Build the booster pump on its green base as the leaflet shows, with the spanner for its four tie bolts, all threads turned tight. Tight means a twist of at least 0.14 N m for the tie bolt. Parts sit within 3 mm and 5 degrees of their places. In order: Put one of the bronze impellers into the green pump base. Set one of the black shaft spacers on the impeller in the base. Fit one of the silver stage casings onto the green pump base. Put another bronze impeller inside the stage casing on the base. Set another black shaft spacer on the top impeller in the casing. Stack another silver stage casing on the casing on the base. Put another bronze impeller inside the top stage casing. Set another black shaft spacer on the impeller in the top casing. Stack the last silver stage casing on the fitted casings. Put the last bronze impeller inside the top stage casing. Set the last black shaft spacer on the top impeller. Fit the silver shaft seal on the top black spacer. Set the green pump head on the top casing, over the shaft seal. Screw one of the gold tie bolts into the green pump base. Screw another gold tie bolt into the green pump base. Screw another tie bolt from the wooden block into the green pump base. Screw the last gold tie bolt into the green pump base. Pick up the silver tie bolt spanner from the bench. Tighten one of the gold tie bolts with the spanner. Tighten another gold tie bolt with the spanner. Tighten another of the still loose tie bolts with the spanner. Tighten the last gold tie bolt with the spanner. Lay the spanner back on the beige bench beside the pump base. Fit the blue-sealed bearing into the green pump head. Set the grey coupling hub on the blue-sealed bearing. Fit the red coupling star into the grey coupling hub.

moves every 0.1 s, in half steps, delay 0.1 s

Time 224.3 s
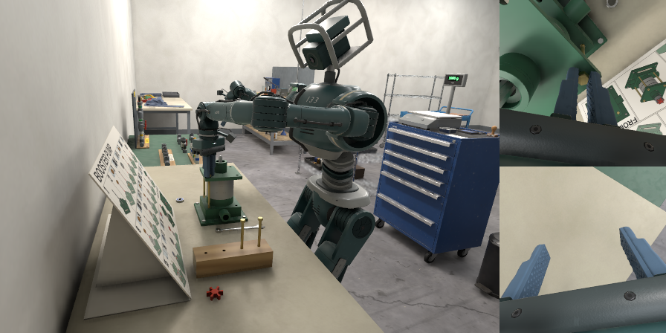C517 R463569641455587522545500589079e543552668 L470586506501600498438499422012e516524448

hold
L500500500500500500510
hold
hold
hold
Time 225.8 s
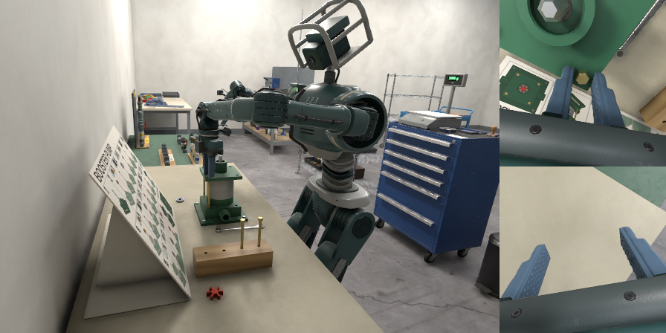C517 R463569641455587522545500589079e543552668 L470586506500600499567499425022e516522449

L500500500500392500500
L501500502500392500500
L500500500499392498500e500488504
L500500500499392498500
L500500500498392501500
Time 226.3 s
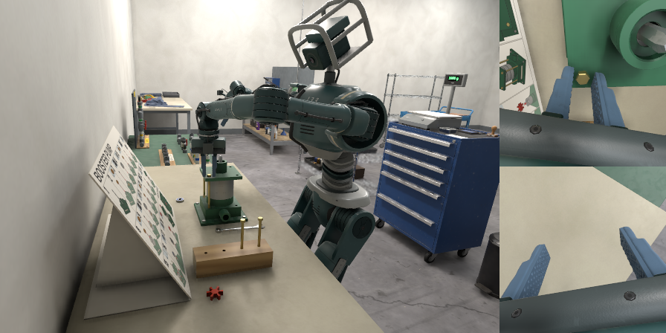C517 R463569641455587522545500589079e543552668 L470586506501600499599499516022e516519449

L500500500498392501500e503486501
L500500500498392501500
L500500500500390500500e501482506
L500500500500392500500
L500500500500390500500
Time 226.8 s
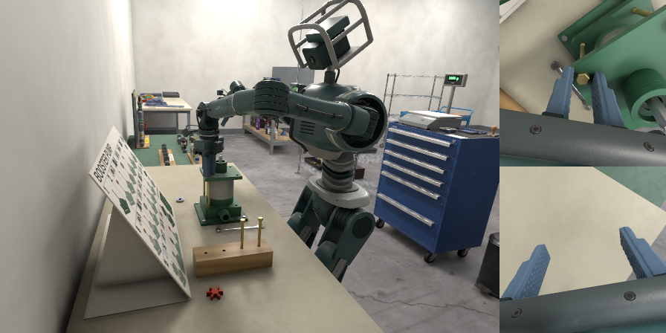C517 R463569641455587522546500589079e543552668 L470586506500600499539501592022e516516450

L500500500500400500500
L500500500500412500500e501486506
L500500500498438501500
L500500500500472500500
hold
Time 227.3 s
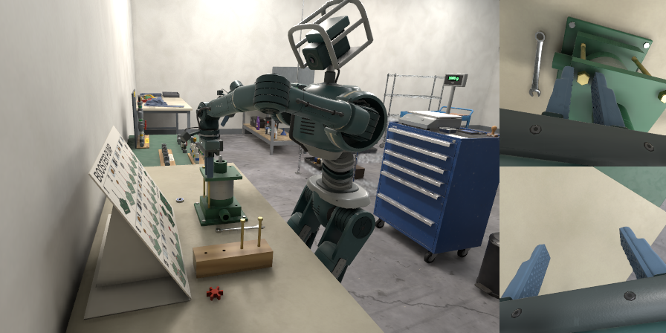C517 R463569641455587522545500589079e543552668 L470586506500600499465501594022e517512452

hold
hold
L500500500500500500478
hold
hold
hold
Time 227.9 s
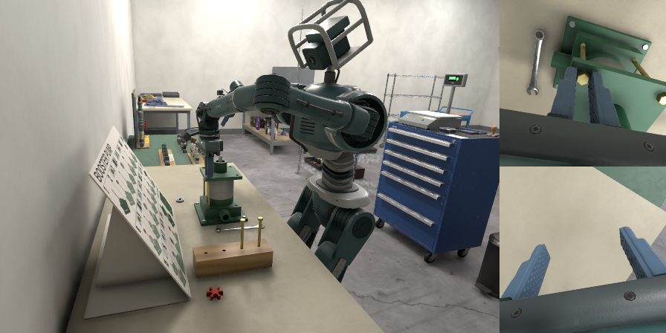C517 R463569641455587522545500589079e543552668 L470586506500600499464501593013e517513451

hold
hold
L500500500498516501500
L500500500500544500500
L500500500500570500500
L500500500500588500500e500508496
